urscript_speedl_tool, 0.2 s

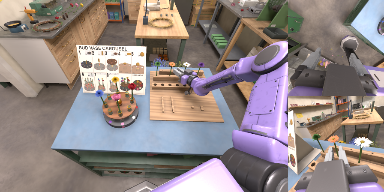R 211 503 641, -46 17 87, 88 0 47, 19. L -543 193 49, 0 100 0, 92 0 38, 94. Base. Head -23 50. Camera 636, 0 76 65, 100 0 0

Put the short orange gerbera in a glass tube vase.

speedl(in_tool([-0.003, -0.003, 0.135, -0.05, -0.02, -0.03]), a=5) # right
rq_move(203) # right
speedl(in_tool([0.000, 0.000, 0.000, 0.00, 0.00, 0.00]), a=5) # left
rq_move(0) # left
set_base([0.000, 0.000, 0.00])
set_head([0.00, 0.00])
